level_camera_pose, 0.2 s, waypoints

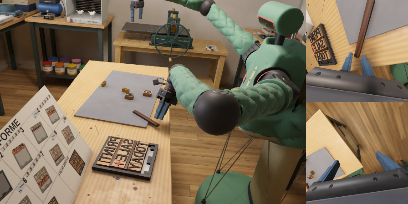R -84 353 1814, 0 100 0, 39 0 92, 110. L 76 605 974, -35 87 -36, 60 50 62, 27. Base. Camera 652, 4 48 88, 100 -8 0
R479588704500600500539500592110 L519651494465587464560550562027 B500500500

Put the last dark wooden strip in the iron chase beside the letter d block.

L519654493466587464560550563027
